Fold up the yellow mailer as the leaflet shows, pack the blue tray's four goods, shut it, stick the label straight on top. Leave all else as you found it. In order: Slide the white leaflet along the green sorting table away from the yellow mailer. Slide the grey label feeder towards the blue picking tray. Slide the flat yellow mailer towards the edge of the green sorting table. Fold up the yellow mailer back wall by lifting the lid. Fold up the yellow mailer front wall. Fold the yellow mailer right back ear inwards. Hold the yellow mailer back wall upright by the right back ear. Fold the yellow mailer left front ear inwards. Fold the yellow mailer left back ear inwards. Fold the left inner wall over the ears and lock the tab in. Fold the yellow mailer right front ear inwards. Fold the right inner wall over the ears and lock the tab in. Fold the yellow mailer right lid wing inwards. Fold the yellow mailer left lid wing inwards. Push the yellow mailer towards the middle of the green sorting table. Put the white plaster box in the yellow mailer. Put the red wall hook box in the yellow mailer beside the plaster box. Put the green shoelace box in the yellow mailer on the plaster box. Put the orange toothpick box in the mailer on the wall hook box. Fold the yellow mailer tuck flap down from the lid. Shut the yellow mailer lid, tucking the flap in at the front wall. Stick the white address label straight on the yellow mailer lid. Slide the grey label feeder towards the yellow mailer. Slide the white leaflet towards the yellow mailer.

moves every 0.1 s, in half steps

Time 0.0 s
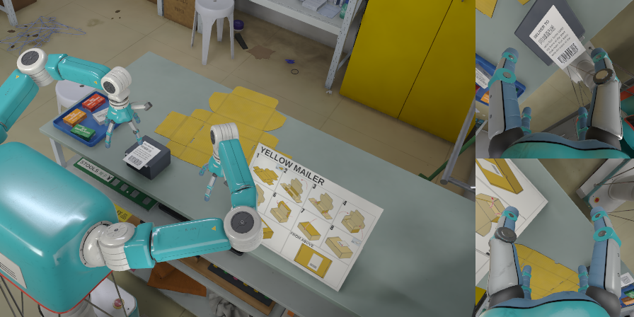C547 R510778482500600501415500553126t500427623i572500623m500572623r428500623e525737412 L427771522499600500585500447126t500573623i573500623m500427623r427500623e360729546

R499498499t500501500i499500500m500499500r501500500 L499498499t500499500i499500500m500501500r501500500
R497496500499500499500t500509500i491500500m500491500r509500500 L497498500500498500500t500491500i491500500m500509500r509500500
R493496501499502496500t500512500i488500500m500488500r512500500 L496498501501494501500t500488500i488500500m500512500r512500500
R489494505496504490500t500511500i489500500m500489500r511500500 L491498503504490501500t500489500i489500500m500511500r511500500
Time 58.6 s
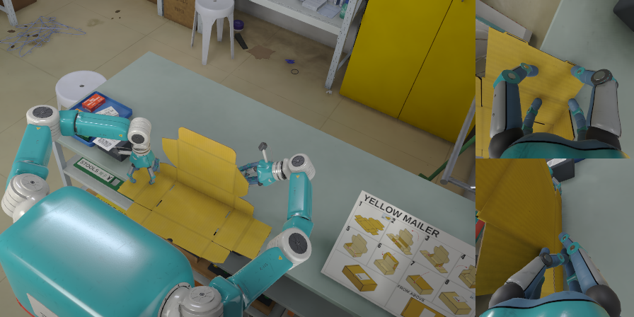C547 R526781493415549519552582524000t500520610i518500630m500524631r478500631e557759413 L443813513500600499432501573068t500541623i541500623m500459623r458500623e371752508

R550480496501528504500
R552482491500528503500
R558488485500528503500m500498500 Lr500500501
R574500473500532500500
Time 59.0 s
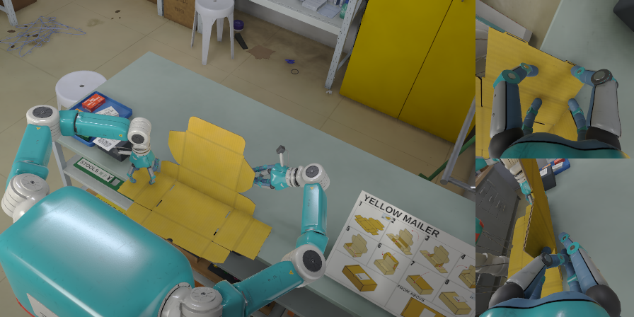C547 R540777491421547539554583512000t500520610i518500630m500524631r482500631e566760402 L443813513500600499432501573068t500541623i541500623m500459623r458500623e371752508

R584512463500534500500
R574514467500528500500 Lr501500501
R550510480500518500500
R526506492499510499500
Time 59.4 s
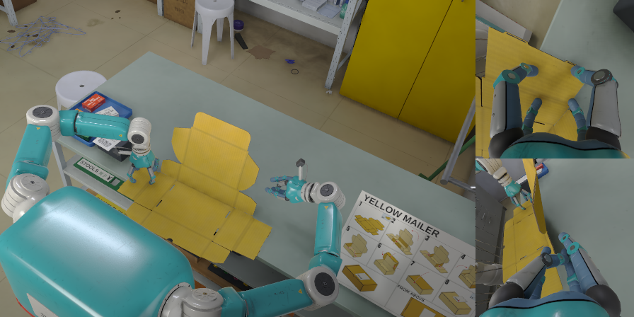C547 R554780484429547553556583502000t500520610i518500630m500525631r482500631e573762387 L443813513500600499432501573068t500541623i541500623m500459623r458500623e371752508

Lm500495500r502500501
R500500503499500501500t500501499
R500500503
Lr502500501
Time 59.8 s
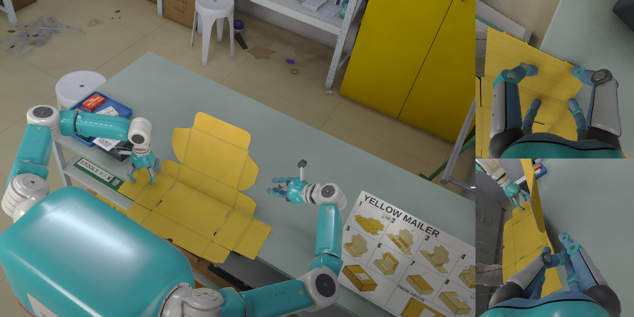C547 R554780484429547553556583501000t500520610i518500630m500525631r482500631e574762386 L443813513500600500432500573070t500541623i542500623m500457623r458500623e372752508

L497530497t500495499i495500501m500502500r505500500
R496506501496502496500m500497500 L497514497t500495500i489500501m500511501r511500500
R493512498494506491500 L499496496t500495500i489500500m500512500
R490520496489512486500 L506474489501502499500t500495500
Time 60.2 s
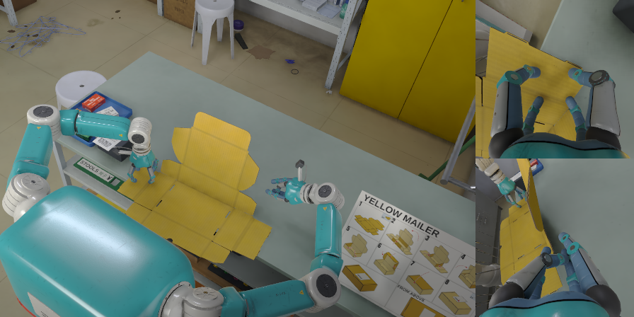C547 R553781484432550553558581498000t500520610i518500630m500525631r482500631e574762385 L443813513499600499432500573059t500536623i537500624m500464624r464500623e371752508

R487528490483516480500m500495499 L519458482501508499500t500495500
R483530488483516477500 L539464465501520499500t500496500i495500499m500505499r506500499
R483534491483516477500 L557482450500530500500t500489497i484500495m500516495r516500495
R486534491481518477500 L567492443501534501500t500497499i495500499m500504499r505500499
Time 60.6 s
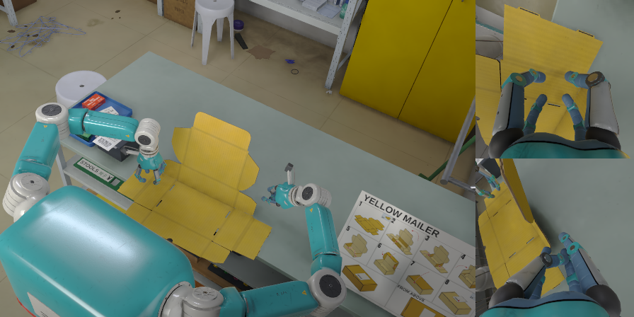C547 R550790483450568553570568479000t500520610i518500630m500524631r482500631e577758382 L453807505500600499445500584037t500527622i524500621m500476621r477500621e378750509

R485534490481518477500 L573492440501536501500t500501500i503500501m500496501r496500501
R483538488483516480500 L576494440500534500500t500505502
R485546487486514483500t500501499m500496499e500486506 L580498445499532499500
R489552489490510487500 L588504462500522500500m500498501
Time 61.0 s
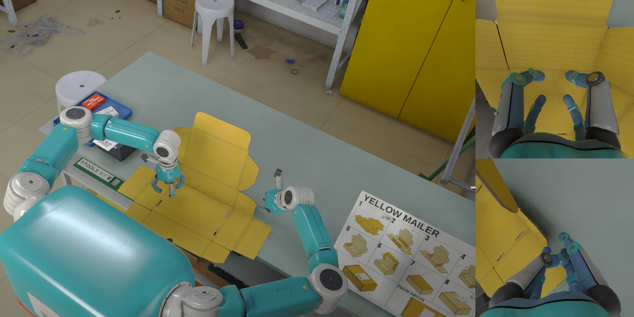C547 R548800480466580549575555463000t500520610i518500630m500524631r482500631e577754382 L470807493500600500467500594048t500531623i530500623m500470623r470500623e396752508

R490554490494506491500 L588512481501510499500
R493548490m500498500 L565522492
R493536490 L537530498i501500500
R492518486 L516530499500500500500
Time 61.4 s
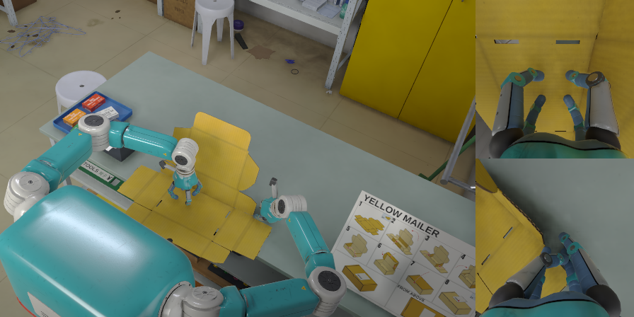C547 R547808479469582549576552461000t500520610i518500630m500523631r482500631e577756382 L482812492500600500469500595048t500531623i530500623m500469623r470500623e410754504

R489508477t500501499m500499499 L504524499
R485506470t500501499m500499499 L500514500
R483506469 Lr499500500
R486504472m500499500
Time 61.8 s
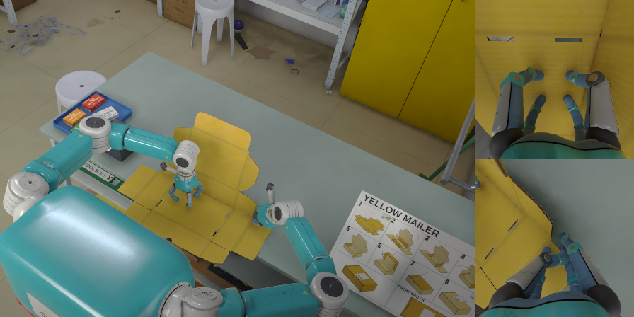C547 R544809474469581549576552461000t500520610i518500630m500522630r482500631e578756378 L482813491500600500469500595047t500531623i531500623m500470623r470500623e411756504

R488502473t500500499 L497510500500500500500
R493488487m500498500 L497514500500504500500i500500501
R500472500 L499520501500508500500m500499501
R504462496504498507500 L497524503500512500500i499500501
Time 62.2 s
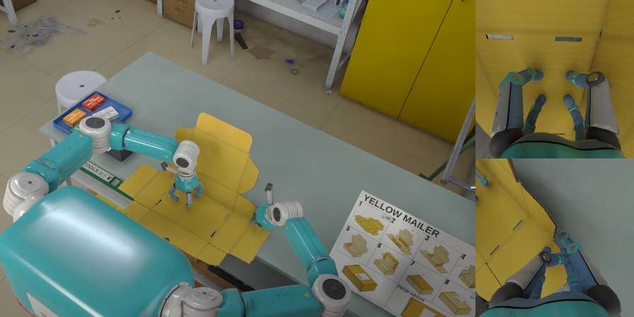C547 R543805471469581549576553461000t500519610i518500630m500523630r482500631e579754376 L483813491500600500473500596047t500531623i532500623m500470623r470500623e411756504

R503462475513498513500m500499500 L497530503500512500500r499500501
R499464448520498520500m500500499 Lm500498501
R495466429524496524500m500500499 Lr498500501
R494468422525494526500t500501500m500499500 L494530503i498500502m500497501
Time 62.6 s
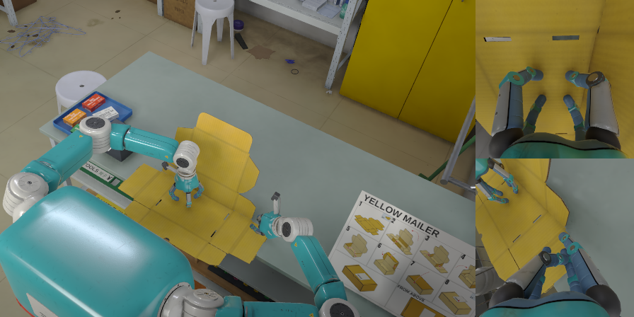C547 R542797459456568559568568472000t500520609i518500630m500523630r482500631e581753360 L483813491500600500477500597046t500530623i532500622m500470622r470500623e411756503

R490470421525494526500t500501500
R480480419526496527500 Li497500502m500497502
R469496419526496527500 Lr497500501
R454516422525496523500t500501499 Lm500496502
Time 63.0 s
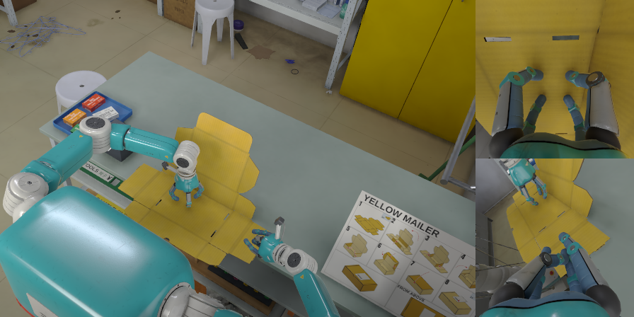C547 R536794441443545569554584489000t500520610i518500630m500524631r482500631e578754337 L483813491500600500477500597046t500530623i532500623m500471623r470500623e411756504

R440532424524498522500 Lt500501500
R436540426524500522500
R436542426522500520500 Lm500495502
R435544430524500519500t500501499 Li496500502
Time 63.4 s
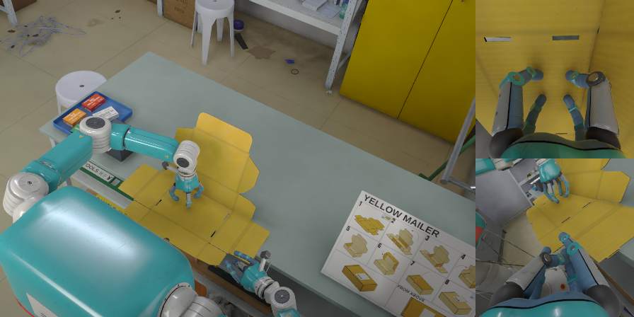C547 R523802425438524575541591505000t500520610i518500630m500524631r482500631e568769318 L483813491500600499477501597046t500531623i532500623m500471623r470500623e411756504

R433550437524502519500e401598421
R434562461525508520500m500497500e385608442 Lr496500502
R438572488525516520500t500502499 Lm500494502
R439576515524520516500
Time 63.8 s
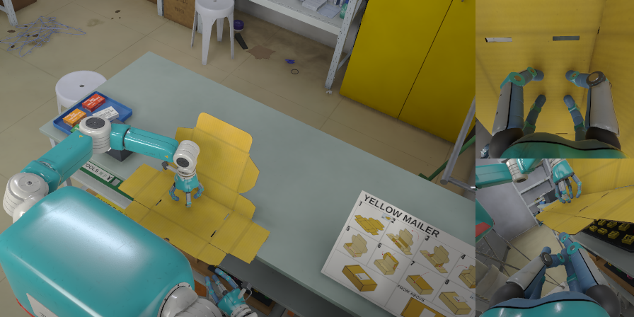C547 R509815419443500582529594520000t500520610i518500630m500525631r482500631e543792305 L483813491500600499477501597048t500531623i531500623m500469623r469500623e411756504

R439574534521520513500
R434552556515514510500t500501499m500495499 Lr497500501
R428526570510510507500
R428504578
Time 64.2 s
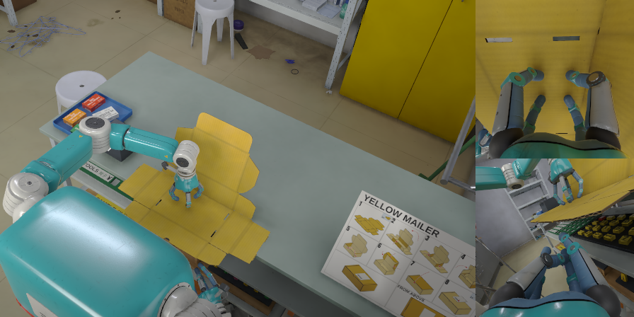C547 R495825431452487587525593527000t500520610i518500630m500524631r482500631e520810313 L482813491500600499477501597049t500531623i531500623m500469623r469500623e411756504

R430492580
R435488574m500498499e506530567
R442488564 Li497500502
R455490552
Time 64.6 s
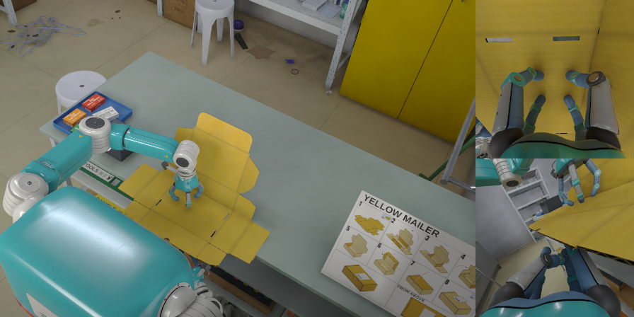C547 R481822445452487587525593527000t500521610i518500630m500524631r482500631e519818327 L482813491500600499477501597049t500531623i531500623m500469623r469500623e411756504

R468490539
R484494521
Rm500497500 Lm500496502
hold
hold
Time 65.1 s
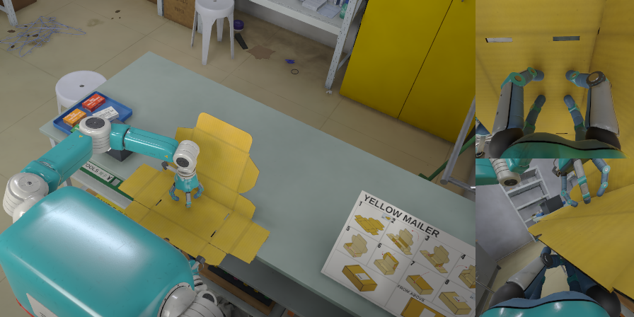C547 R478821449452488587525593527000t500521610i518500630m500525631r482500631e519819332 L482813491500600499477501597049t500531623i531500623m500469623r469500623e411756504

hold
R499492501494496497500
R496484501489492494500
R494476503485488490500
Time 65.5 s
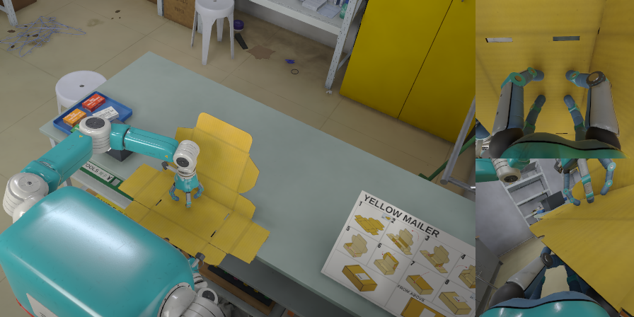C547 R477820449448494585527594523000t500521610i518500630m500525631r482500631e527817335 L482813491500600499477501597049t500531623i531500623m500469623r469500623e411756504

R491470503480484488500 Lm500497501
R487466504478484486500e665404627
R484468507475486483500e629394639
R483464514475488480500e594390646
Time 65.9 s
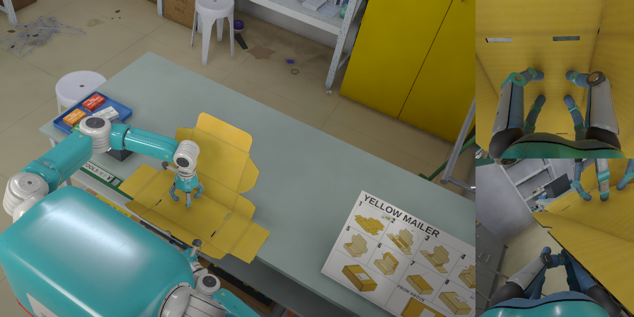C547 R474814449440513579534593510000t500521610i516500630m500525631r482500631e558800357 L482813491500600499477501597049t500531623i531500623m500469623r469500623e411756504

R483450525475486477500e568382651
R490442538473484476500i502500501e549364651 Lr498500501
R499442548475484477500i503500501e532346639 Li498500501
R509450558479486478500e515342616
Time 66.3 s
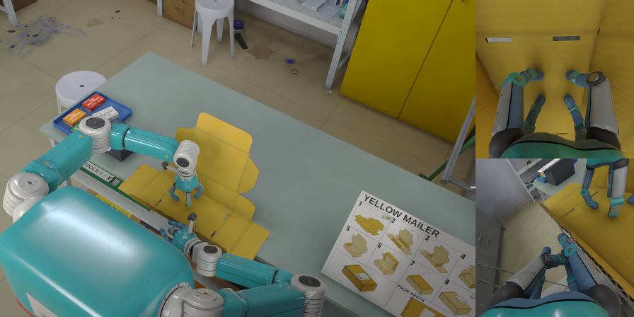C547 R472803456437536569548588498000t500521610i516500630m500525631r482500631e570773387 L482813491500600499477501597049t500531623i531500623m500469623r469500623e411756504

R519462565480490480500m500497499e499350593
R524476568480494483500e488372571
R527490568483496486500i504500501
R525496557487498487500i506500502 Lt500499500
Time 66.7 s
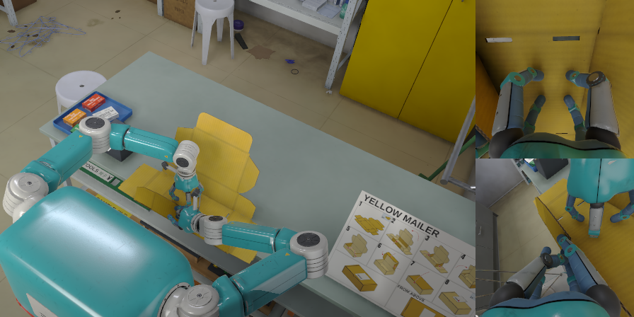C547 R477800468440552560558580489000t500520610i516500630m500523630r482500631e568746402 L482813491500600499477501597049t500531623i531500623m500469623r469500623e411756504

R521500544493500490500i506500501m500498500
R512504527496500496500i501500500 Li498500502
Rt500501499i502500500m500498500
R501502510t500501499i502500500
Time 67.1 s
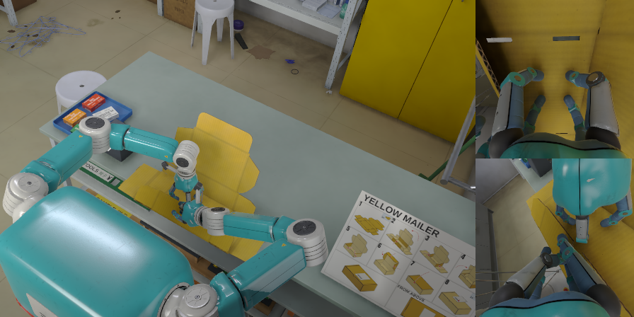C547 R479800471441556559561578487000t500520611i515500630m500521630r482500631e566738406 L482813491500600499477501597048t500531623i531500623m500469623r469500623e411756504

Rt500500499m500498500 Lm500498502
hold
Ri504500501
Ri504500501m500498499
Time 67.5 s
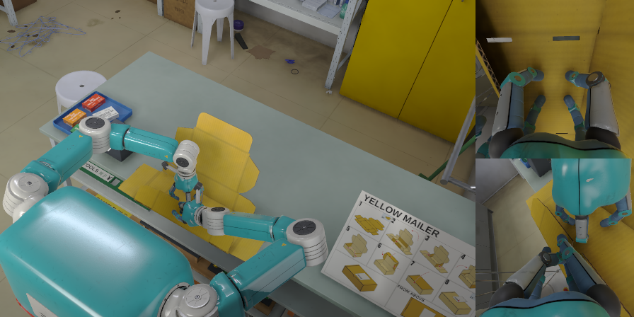C547 R479800471441556559561578486000t500519611i515500630m500521630r482500631e565738406 L483813491500600499477501597048t500530623i531500623m500469623r469500623e411756504

Ri504500501
Rt500501499i503500500m500498499
Ri503500500
Rm500497499
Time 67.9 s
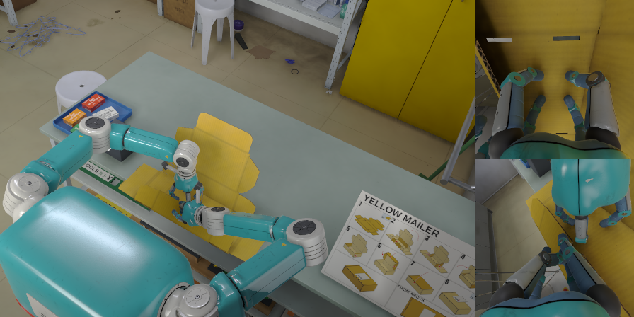C547 R479800471442556559561578486000t500519610i516500630m500520629r482500631e565738406 L483813491500600499477501597048t500530623i531500623m500469623r469500623e411756504

Ri503500501
Rm500497499
Rm500495499 Lm500498501
Rt500500499i503500500m500494498
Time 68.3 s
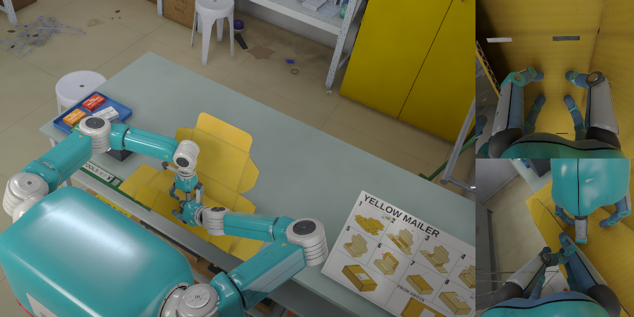C547 R479800471442556559561578486000t500519610i518500631m500520629r482500631e565738406 L483813491500600499477501597048t500530623i531500623m500469623r469500623e411756504

Rm500493498
Rt500500499i499500500m500491497
Rm500490497
Rt500501500m500489497 Lr499500501
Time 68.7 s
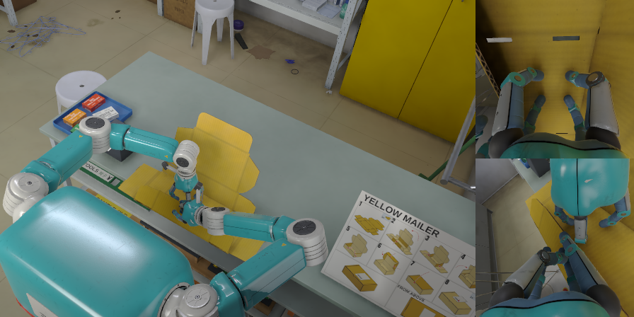C547 R479800472442556559561578486000t500517610i519500631m500518628r482500631e565738406 L483813491500600499477501597048t500530623i531500623m500469623r469500623e411756504

Ri500500499m500488496
Ri499500499m500494498
Rt500501499m500489496
Ri502500500
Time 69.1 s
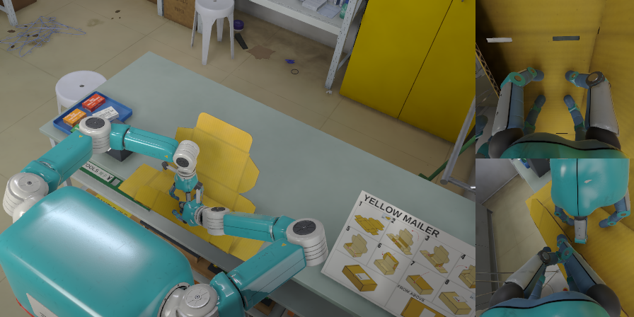C547 R479800472442556559561578487000t500517611i513500630m500518629r482500631e565738406 L483813491500600499477501597048t500530623i531500623m500469623r469500623e411756504

hold
Lm500499501
R494498497503500503500
R488496484506500506500
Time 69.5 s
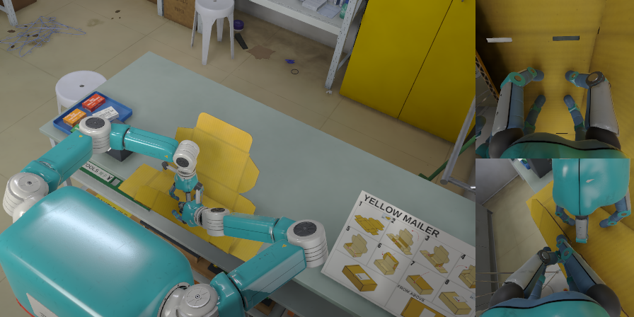C547 R479800471442555560560579487000t500517611i513500630m500518628r482500631e566739406 L483813491500600499477501597048t500530623i531500623m500469623r469500623e411756504

R478498466510498510500t500502498m500500501
R468502450514500514500t500501499m500505501
R468512442517502517500t500501499m500505501
R471522439517504517500i506500501m500504500
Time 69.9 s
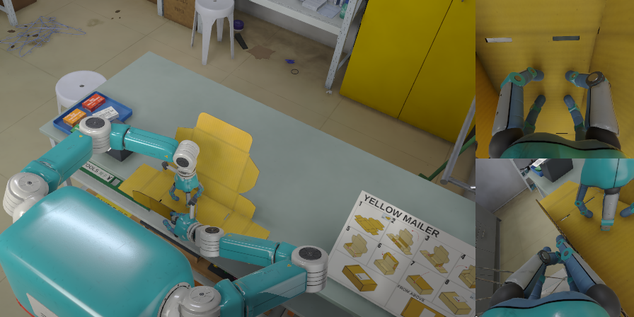C547 R473801459437542566552585495000t500518610i512500630m500523630r482500631e570756398 L483813491500600499477501597048t500530623i531500623m500469623r469500623e411756504

R484516449513504513500t500502499m500501500
R501500460506500503500m500499500
R522476471499492493500t500503499i505500501m500498501
R540454475492486483500t500503500m500497501
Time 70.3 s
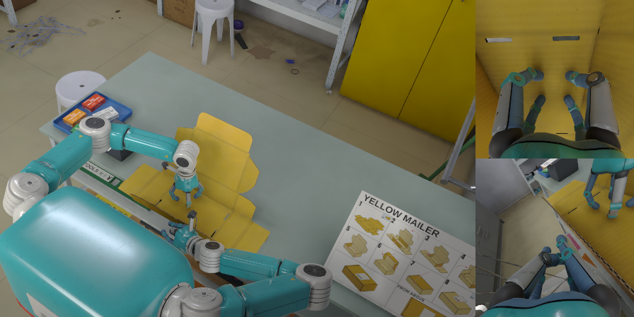C547 R474799451436541565553585499000t500520610i513500630m500524630r482500631e572763389 L483813491500600499477501597048t500530623i531500623m500469623r469500623e411756504

R556440477489480474500
R563436478488478473500t500502499
R575446486496478476500m500497499e499336456
R591462499506478480500t500501499m500495499
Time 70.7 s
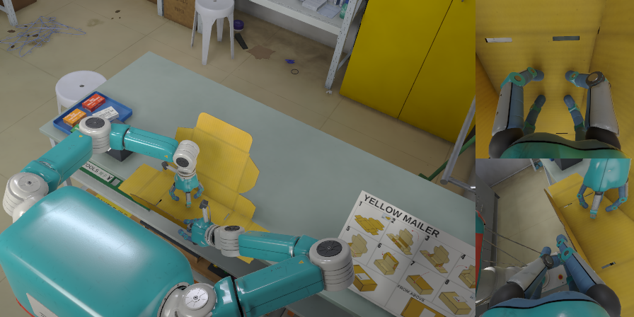C547 R489788446436555553568573505000t500521611i513500630m500525631r482500631e576726384 L483813491500600499477501597048t500530623i531500623m500469623r469500623e411756504

R602474507512478483500t500501499
R605478510513476485500m500495499
R603482509516476485500e492454452
R602484507516476485500e502488453
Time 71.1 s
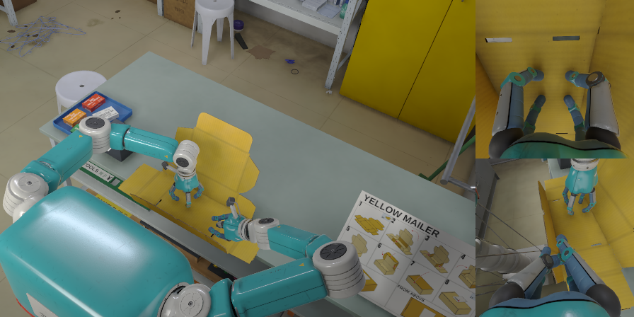C547 R511783447434557549573563525000t500520611i513500630m500524631r482500631e574710372 L483813491500600499477501597048t500530623i531500623m500469623r469500623e411756504

R586488506512480486500t500501499e509506458
R562492507507486490500e509512472 Li499500502
R537496506504492496500
R515498504501496499500 Lm500500501
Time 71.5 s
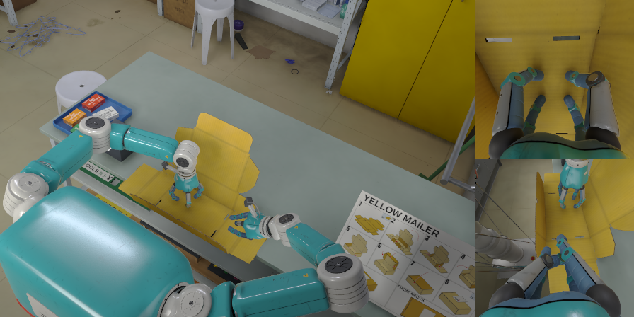C547 R522782448433559546574557535000t500520611i513500630m500524631r482500631e575711365 L483813491500600499477501597048t500530623i531500623m500469623r469500623e411756504

Rm500496499
Rt500500499
Rm500498499
hold
